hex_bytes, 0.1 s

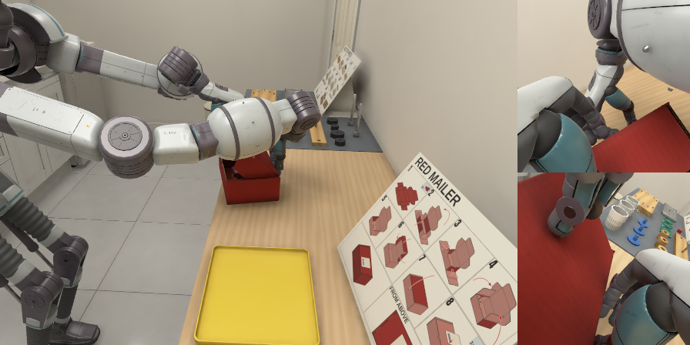R 71 541 1055, -8 100 -2, -9 1 100, 24, tips 21 36 153, 30 80 154, 5 80 155. L -57 427 1042, 19 98 3, -96 19 -18, 50, tips 21 -23 153, 30 -93 155, 6 -94 154. Base. Camera 1460, 1 47 88, 100 -3 0

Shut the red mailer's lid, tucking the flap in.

800800800800800800CB88008008008008008008008008008017D88657E17FD7FD975800800800800800800800800800800800800
